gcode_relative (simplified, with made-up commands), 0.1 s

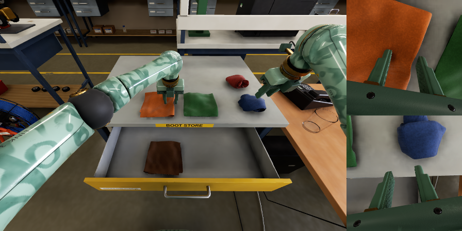R 581 -343 942, 31 0 -95, 18 -98 5, 34. L 663 12 831, 14 0 -99, 0 -100 0, 40. Base. Head 0 49. Camera 192 0 1261, 66 0 -75, 0 -100 0

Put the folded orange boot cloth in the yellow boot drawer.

T2 G91 G1 X0.2 Y0.0 Z-3.9
